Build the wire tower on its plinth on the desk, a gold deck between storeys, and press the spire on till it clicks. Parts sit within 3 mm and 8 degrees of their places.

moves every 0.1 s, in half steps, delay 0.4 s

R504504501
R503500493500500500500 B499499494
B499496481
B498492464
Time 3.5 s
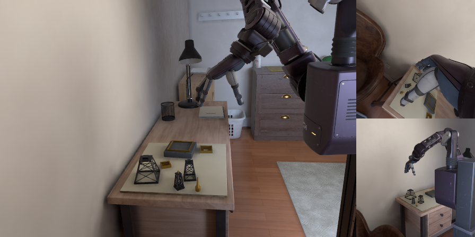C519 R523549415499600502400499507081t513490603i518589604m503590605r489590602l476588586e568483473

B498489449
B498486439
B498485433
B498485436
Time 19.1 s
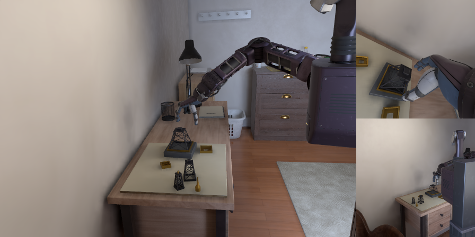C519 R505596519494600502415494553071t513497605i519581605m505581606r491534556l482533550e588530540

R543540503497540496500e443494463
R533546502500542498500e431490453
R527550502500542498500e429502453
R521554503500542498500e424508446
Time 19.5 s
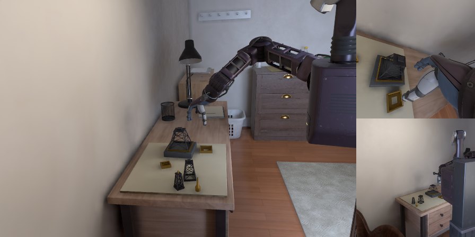C519 R516598519496600502433496575071t513497605i519581605m505581606r491534556l482533550e590530541

R519556503498540498500e426514446
R515556504498540498500e425520444
R511554502498540498500e430532447
R509548503500542498500
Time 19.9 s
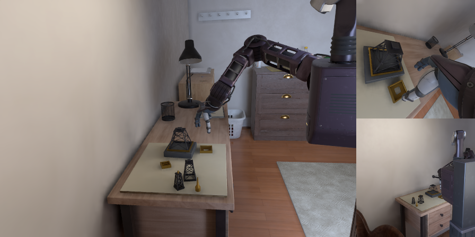C519 R521607519498600502457497590071t513497605i519581605m505581606r491534556l482533550e584528537

R507542503500540498500e443536453
R507530503498534498500e449526454
R504520501498526500500e456520457
R504510501500516500500e468520469
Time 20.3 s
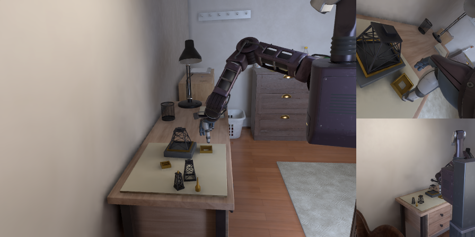C519 R523617519499600501483499599071t513497605i519581605m505581606r491534556l482533550e575529530

hold
hold
hold
R505502503
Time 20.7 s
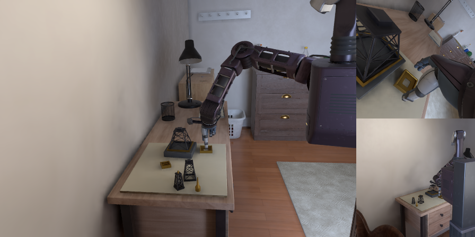C519 R523623519500600500505500600071t513497605i519581605m505581606r491534556l482533550e569533525

R505502505
hold
R507502505
hold
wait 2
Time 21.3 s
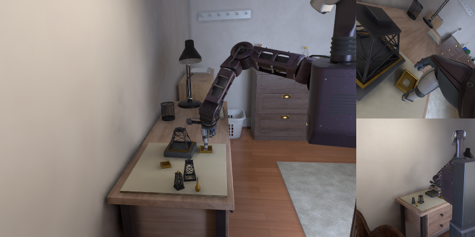C519 R523623519500600500507500600071t513497605i519581605m505581606r491534556l482533550e568533525

R504514501t500502500i500499500
R504528501t500509501i500496501m500497500r500500499l501500499
R504534501t500503500i500499500m500499499l501500500
R504526501t500509501i500496501m500495500r500500498l500500499
R504514501t500501500i500501500m500499500r501500500l500500501
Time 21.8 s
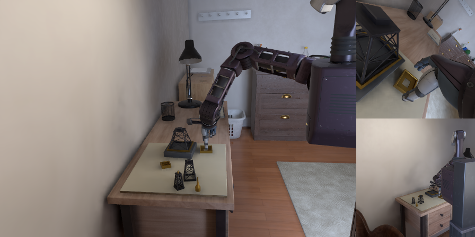C519 R523623520500600500507500600071t513497605i519581605m505581606r491534556l482533550e569533525

R504506501t500508500i500496500m500495500r500500499l500500499
Rt500495499i501500499m500501500r500500501l500500501
Rm500501500
hold
